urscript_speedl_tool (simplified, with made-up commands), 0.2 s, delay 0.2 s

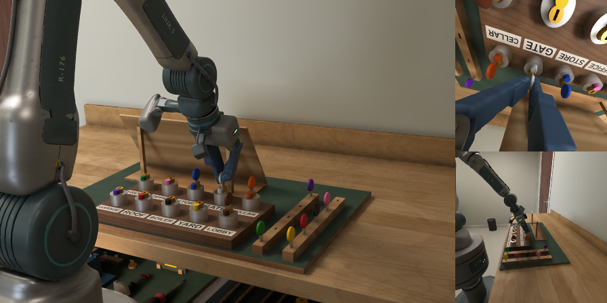R -27 409 1145, 20 91 37, -87 -1 49, 4. Camera 498, -1 30 95, 100 5 0

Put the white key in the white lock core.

speedl(in_tool([0.000, 0.000, 0.000, 0.00, -0.01, 0.00]), a=5)
rq_move(211)
